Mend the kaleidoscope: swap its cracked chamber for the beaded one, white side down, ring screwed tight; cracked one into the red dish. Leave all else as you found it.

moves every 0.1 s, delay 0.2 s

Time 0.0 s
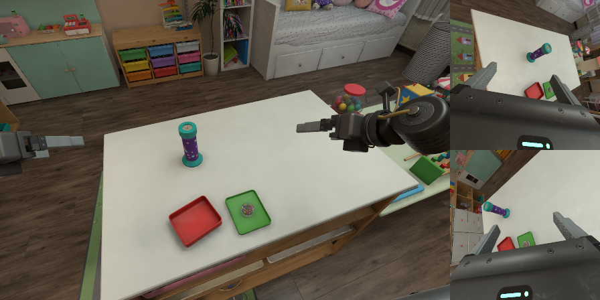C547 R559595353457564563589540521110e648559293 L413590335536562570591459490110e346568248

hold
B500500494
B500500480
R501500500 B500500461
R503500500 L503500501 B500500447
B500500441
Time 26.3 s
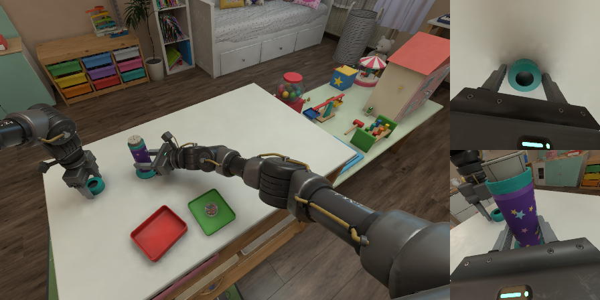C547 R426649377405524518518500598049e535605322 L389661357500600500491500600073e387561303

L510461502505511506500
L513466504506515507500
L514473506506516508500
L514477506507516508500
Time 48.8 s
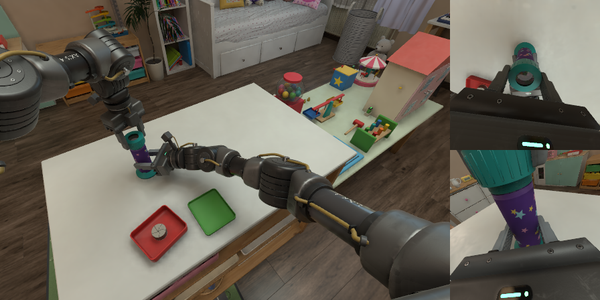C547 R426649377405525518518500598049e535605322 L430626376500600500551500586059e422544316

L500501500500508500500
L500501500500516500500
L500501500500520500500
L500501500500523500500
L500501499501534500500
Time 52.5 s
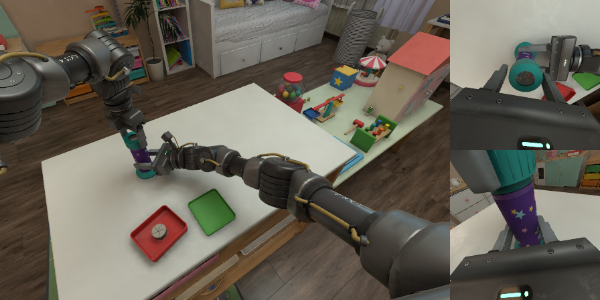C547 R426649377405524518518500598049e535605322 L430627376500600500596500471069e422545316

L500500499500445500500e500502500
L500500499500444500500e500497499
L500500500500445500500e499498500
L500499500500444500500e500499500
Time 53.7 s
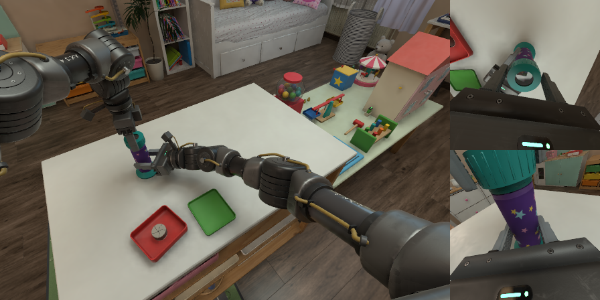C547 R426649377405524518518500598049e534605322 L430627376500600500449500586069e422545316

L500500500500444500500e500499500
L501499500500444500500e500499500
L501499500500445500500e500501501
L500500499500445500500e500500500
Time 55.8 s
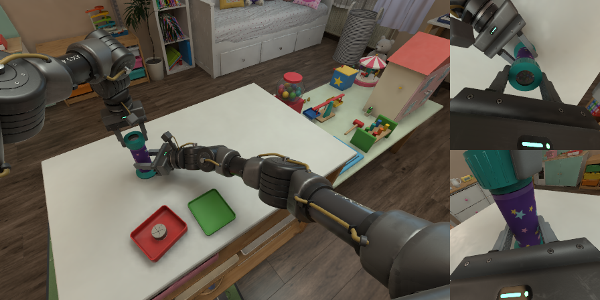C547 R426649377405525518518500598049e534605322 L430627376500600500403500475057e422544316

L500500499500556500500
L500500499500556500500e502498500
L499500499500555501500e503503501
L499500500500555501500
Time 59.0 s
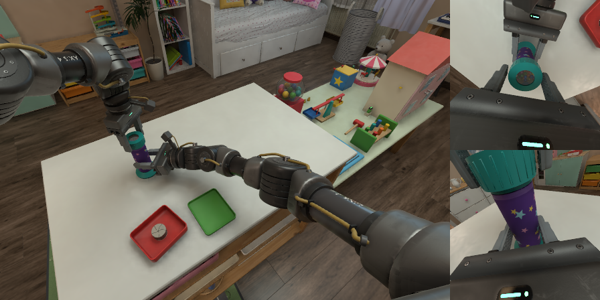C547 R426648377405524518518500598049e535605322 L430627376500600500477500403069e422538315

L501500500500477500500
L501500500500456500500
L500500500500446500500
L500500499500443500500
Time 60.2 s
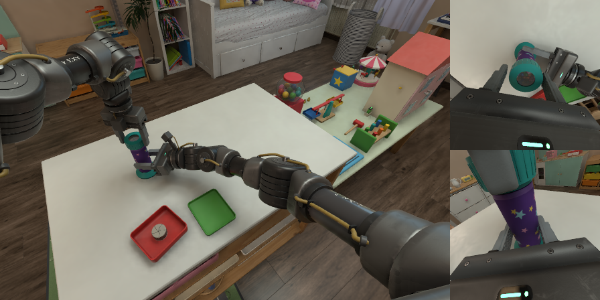C547 R426649377405524518518500598049e535605322 L430628376500600500599500515069e422545316

L500500499500443500500e498501500
L500499499500443500500e500498499
L501499500500444500500e501499500
L501499500500443500500e500499500
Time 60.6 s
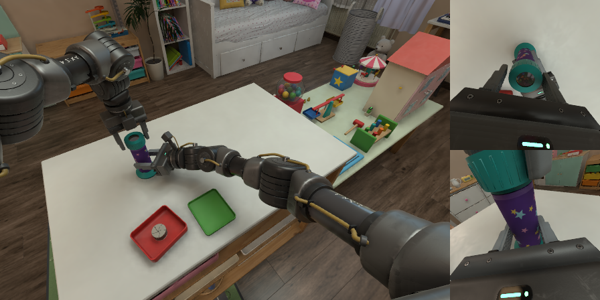C547 R426649377405524518518500598049e535605322 L429628376500600500564500577069e422546316

L500500500500443500500e500501500
L500500499500443500500e501499499
L500500499500443500500e501498499
L500499499500443500500e502499499
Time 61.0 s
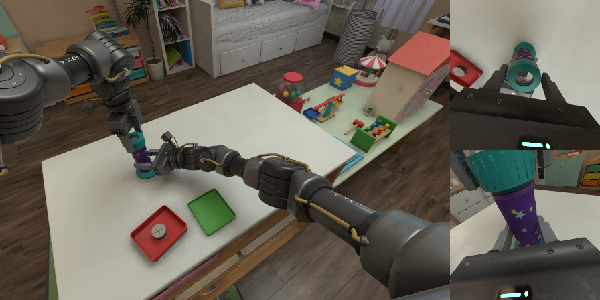C547 R426649377405524518518500598049e535605322 L430628377500600500488500599069e422546316

L500499500500443500500e501500500
L501499500500442500500e501499500
L500500500500443500500e500499500
L500500499500447500500
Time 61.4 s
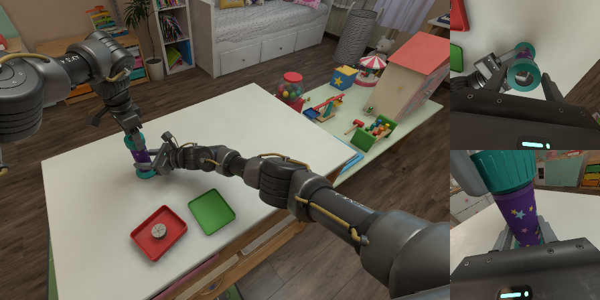C547 R426648377405524518518500598049e535605322 L430627376500600500419500559069e423545316

L500499499500466500500e499500500
L500500499500486500500
hold
L500500500500500500477
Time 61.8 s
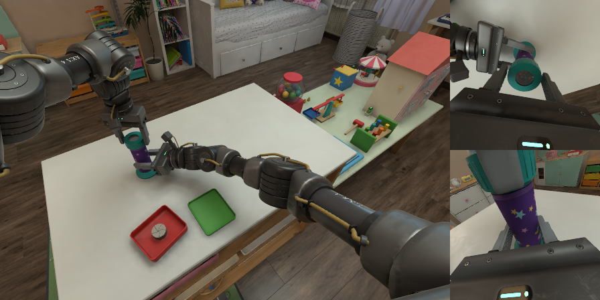C547 R426649377405524518518500598049e535605322 L430627376500600500400500502069e423545316

hold
hold
hold
hold
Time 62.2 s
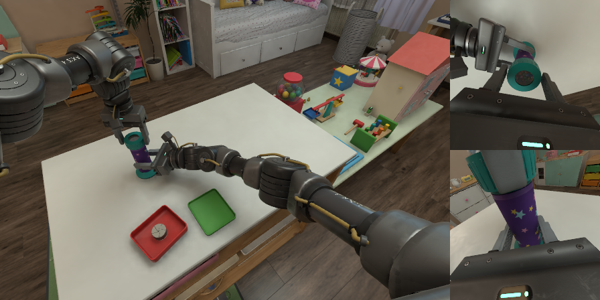C547 R426649376405524518518500598049e534605322 L430628376500600500400500501060e423546316

hold
L500499500500504500500
L500499500500523500500
L500500500500543500500
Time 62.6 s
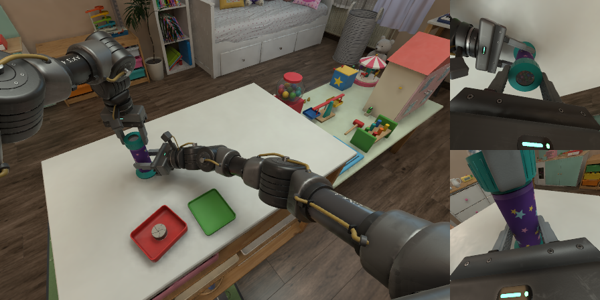C547 R426649377405525518518500598049e534605322 L430628376500600500400500503059e423546316

L500500499500553500500
L500500499500555500500
L499499499500556500500e498495499
L499499499500556501500e499500500
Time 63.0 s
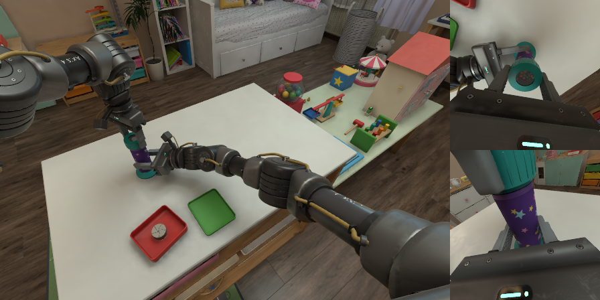C547 R426649377405525518518500598049e534605322 L430628376501600500425500566059e422542315

L500500500500556501500e499500500
L500500500500556501500e500500500
L499500499500555501500e500501500
L499500500500555501500e501502501
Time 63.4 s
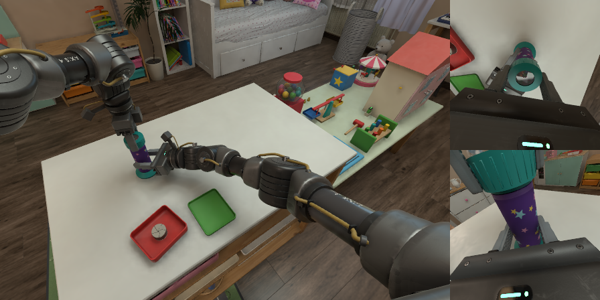C547 R426648377405524518518501598049e535605322 L430627376501600500496500600059e422541315

L499500500500556501500
L499500500500556501500e501499500
L499500499500556501500e500501500
L499500500500556501500e502504501
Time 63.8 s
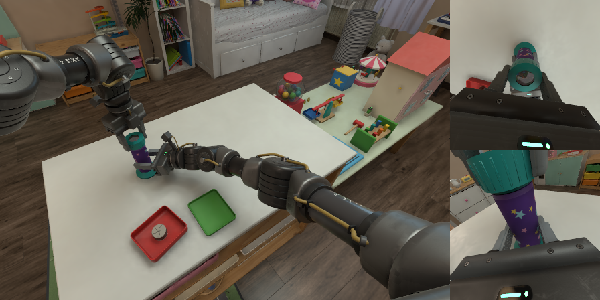C547 R426649377405524518518501598049e534605322 L430628376501600500569499572059e422541315

L499500501500556501500e502502501
L499500500501556501500e501500500
L499500500501556501500e501499500
L500500500501553501500
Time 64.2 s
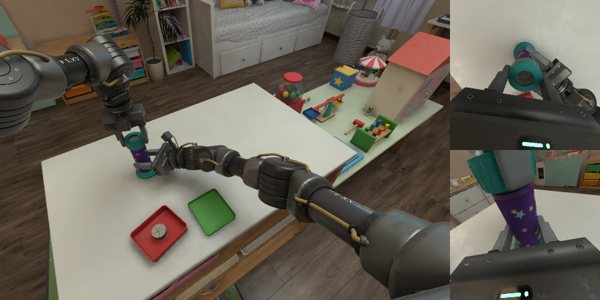C547 R426649377405524518519500598049e534605322 L430628376501600500599499490059e422542315

L500500500501533501500e501500500
L500500500501513501500
hold
hold
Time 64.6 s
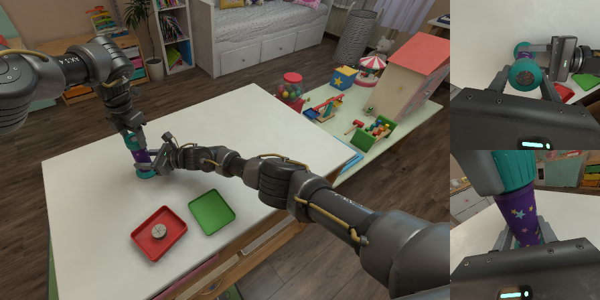C547 R426649377405524518519500598049e534605322 L430628376501600500588499452059e421542315

L499499501500506501500
L499499501500513501500
L500500501501517501500e501500500
L500500500501517501500
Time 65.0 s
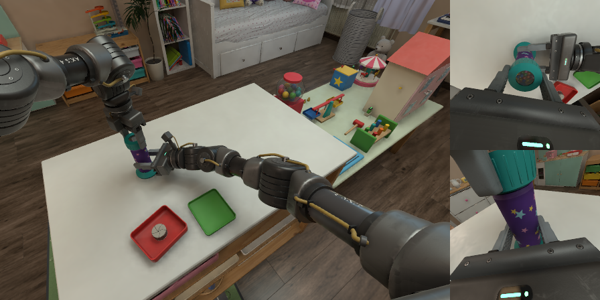C547 R426649377405524518519501598049e534605322 L430628376501600499581499442059e422542315

L499500500501516501500e498502500
L499499500501517501500
L500500500501517501500
L500500501501517501500
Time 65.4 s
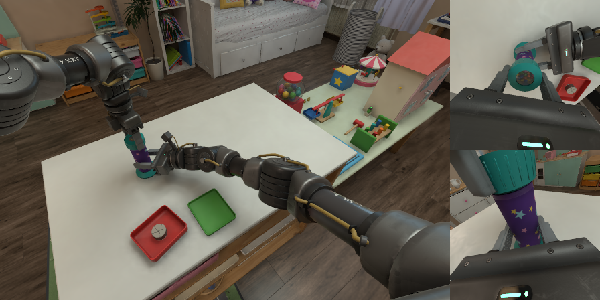C547 R426649377405524518519500598049e535606322 L430628376501600500568499427059e422542315

L500500501500513501500e502502501
L500499501500509501500
L500500500501506501500
L500500500501504501500
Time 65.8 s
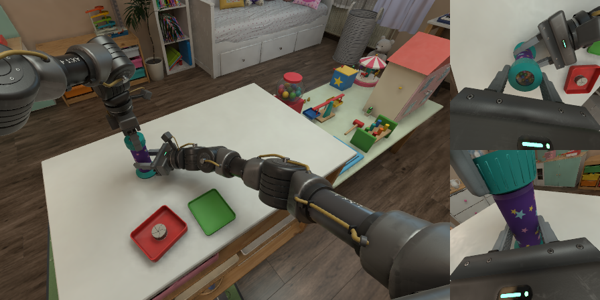C547 R426649377405524519519500598049e535606322 L430628376501600499553499415059e422542315

L499499500501503501500
hold
L500500500501503501500
hold
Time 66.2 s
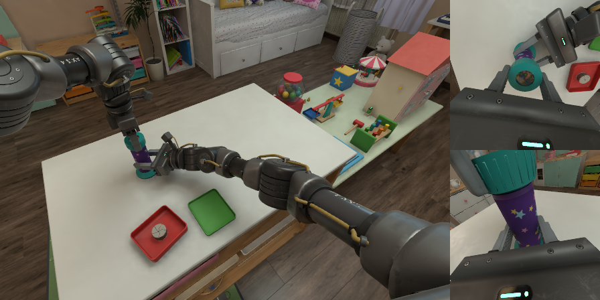C547 R426649377405524519519500598049e535606322 L430628376501600500551499414059e422542315

L500500501500503501500
L500499501500504501500
L500499500501504501500
L500499500501504500500
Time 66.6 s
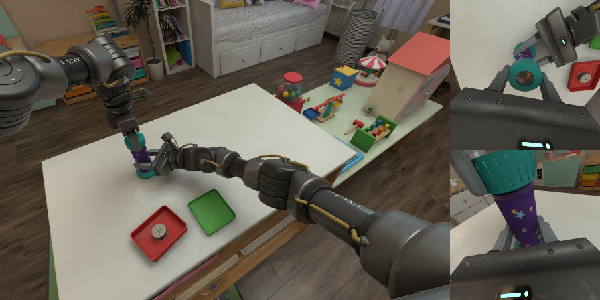C547 R426649377405524520520500598049e535606322 L430628376500600499550499413059e423542315

R500500499500500500500 L500500499500500500500
hold
L501499500
hold
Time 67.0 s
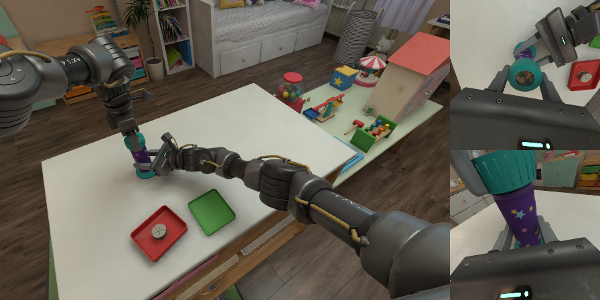C547 R426649377405524520521500598049e535606322 L430628376500600499549499413059e422542315

R500499500 L500499500
R500499500500500500536 L500499500500500500521
hold
hold
hold
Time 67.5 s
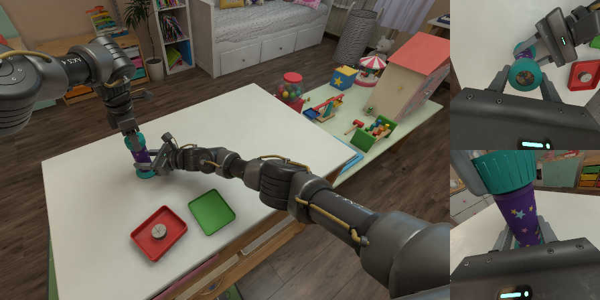C547 R426649377405524520521500598049e535606322 L430628376500600499550499413065e423542315

hold
hold
hold
R509498498 L500491500
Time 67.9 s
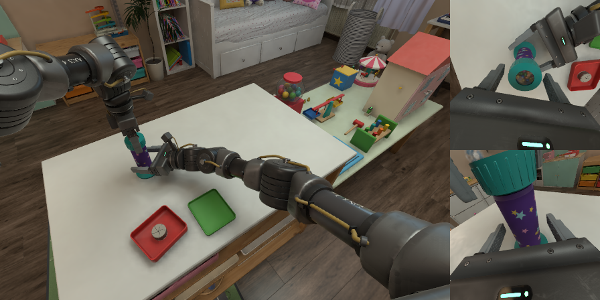C547 R426649377405524520521500598085e535606322 L430628376500600499550499413080e423542315

R523495495500500500504 L500477499
R539491492 L496468493501497500500
R550486490500500499514 L491466482503491499500
R553482488499500496500 L483472473505486499500
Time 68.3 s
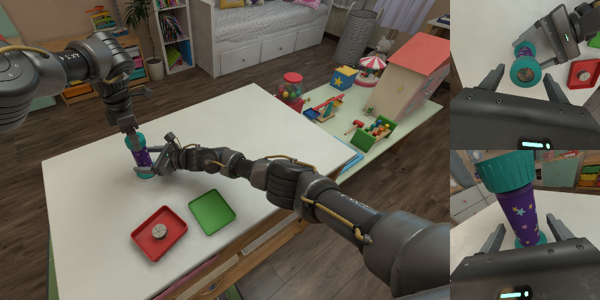C547 R432648376405524520521500598089e549609324 L430622376500600500550500413080e421536314

R550480487499499494508 L478481467506484499500
R542480490499499494500 L476488464506483498500
R533485493499499494500 L477490464506482498500
R520490496 L479490465505483498500
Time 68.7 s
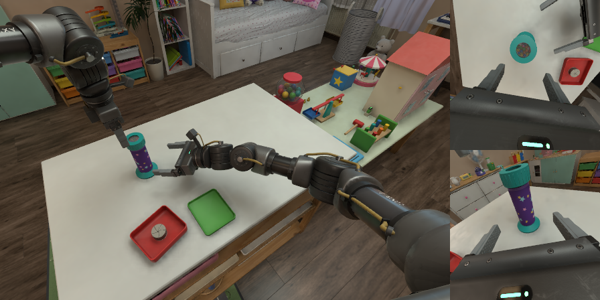C547 R453640371407530520521499598110e574607327 L422612365500600507566505425080e395527303

R509496498 L479490466505483499500
R502499499499500500500 L481492470504485499500
L485494477503489499500
L491497487502493499500
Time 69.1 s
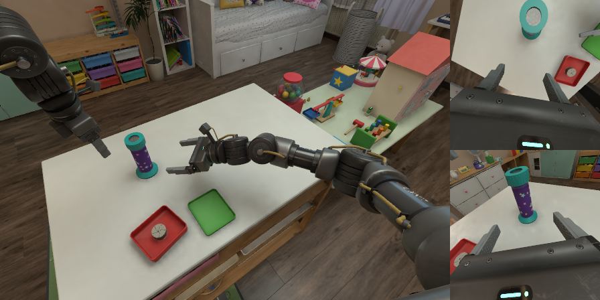C547 R460637370408534520521499598110e580604327 L413608351500599516583509445080e377526290

L497499495
hold
hold
hold
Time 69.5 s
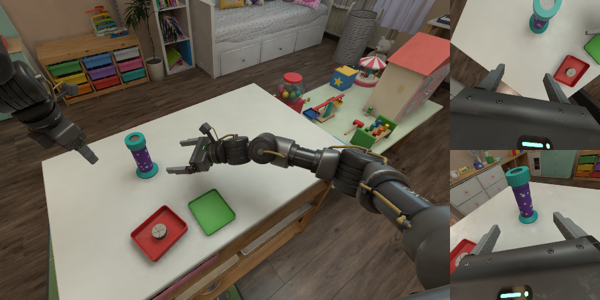C547 R460637370408534520521500598110e580604328 L410607346499598519587510452080e373526286

hold
hold
hold
L500500500
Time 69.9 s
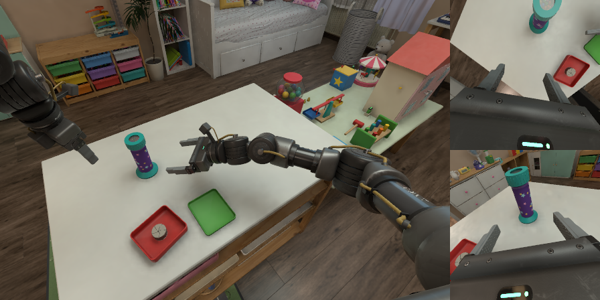C547 R460637370408534520521500598110e580604328 L410607346499598518587510452080e374526287

R500500500
hold
hold
hold
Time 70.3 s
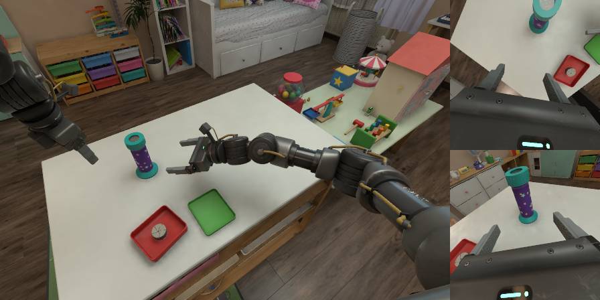C547 R460637370408534520521500598110e580604328 L410607346499598518587510452080e373526287

hold
hold
hold
hold
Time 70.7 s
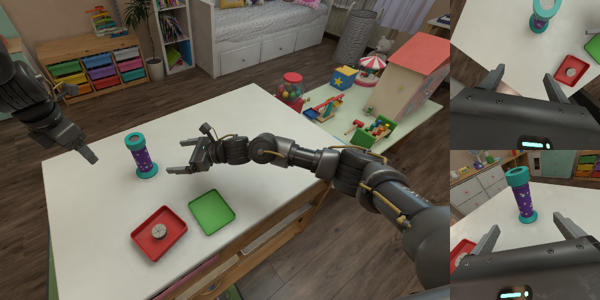C547 R460637370408534520521500598110e580604328 L410607346499598518587510452080e373526287

done
